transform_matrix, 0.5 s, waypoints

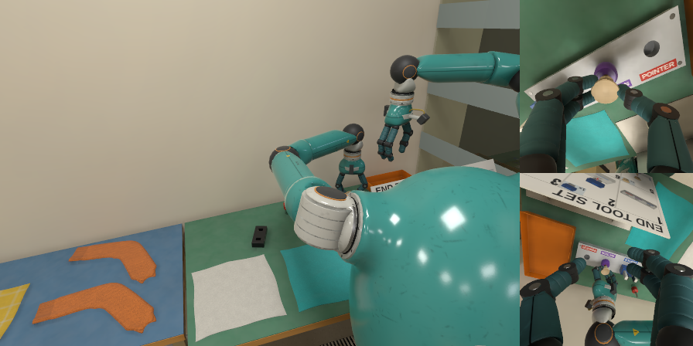R 374 -57 1134, 1 1 -100, -51 86 1, 52, tips 0 -35 145, 12 35 147, -12 34 146. L 524 19 910, -1 1 -100, -35 -94 0, 22, tips 0 21 145, 12 -18 147, -12 -19 146. Base. Camera -438 358 1535, 89 -1 -46, -7 -99 -10
right matrix: -0.857 -0.515 0.005 0.374 -0.515 0.857 0.012 -0.057 -0.010 0.007 -1.000 1.134; gripper: 0.052; thumb: 0.000 -0.035 0.145; index: 0.012 0.035 0.147; middle: -0.012 0.034 0.146
left matrix: 0.935 -0.353 -0.010 0.524 -0.353 -0.936 0.006 0.019 -0.011 -0.002 -1.000 0.910; gripper: 0.022; thumb: 0.000 0.021 0.145; index: 0.012 -0.018 0.147; middle: -0.012 -0.019 0.146
base: 0.000 0.000 0.000

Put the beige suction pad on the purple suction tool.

right gripper: 0.053; middle: -0.012 0.034 0.147
left matrix: 0.935 -0.353 -0.010 0.524 -0.353 -0.936 0.005 0.019 -0.011 -0.001 -1.000 0.910; gripper: 0.033; thumb: 0.000 0.026 0.146; index: 0.012 -0.024 0.147; middle: -0.012 -0.025 0.147
